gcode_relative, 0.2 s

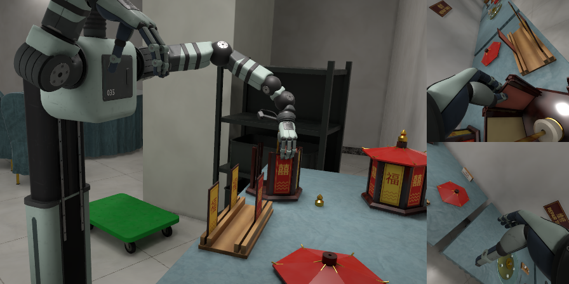R 428 -365 460, 0 0 -100, 100 0 0, 81, tips 13 -10 103, 18 89 104, 3 90 105, -11 90 102. L 554 333 162, 0 -1 -100, -42 91 -1, 0, tips 13 -32 105, 18 -45 105, 4 -44 104, -11 -43 102. Base. Camera 783 -920 487, -35 91 -22, 93 37 4

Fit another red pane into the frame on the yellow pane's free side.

T2 G91 G1 X-0.6 Y-0.4 Z0.0 A0.0 B0.0 C0.0 S2.7
T2 M100 (thumb) 0.0 4.0 1.0
T2 M100 (index) -0.2 -3.1 1.0
T2 M100 (middle) 0.0 -2.0 1.0
T2 M100 (ring) -0.4 -3.6 0.9
